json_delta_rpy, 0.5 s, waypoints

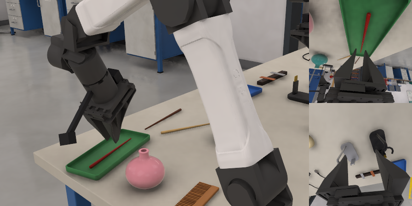R 398 -295 916, -4 -2 -100, -2 100 -2, 75. L 448 355 845, 21 -45 -87, 92 40 2, 21. Camera -254 651 1206, 81 -47 -36, -52 -85 -5

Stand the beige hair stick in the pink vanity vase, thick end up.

{"right": {"position": {"x": 0.0, "y": 0.1, "z": 0.0}}, "left": {"position": {"x": 22.6, "y": -164.1, "z": 5.5}, "rotation": {"roll": 16.3, "pitch": 5.4, "yaw": -26.2}}}
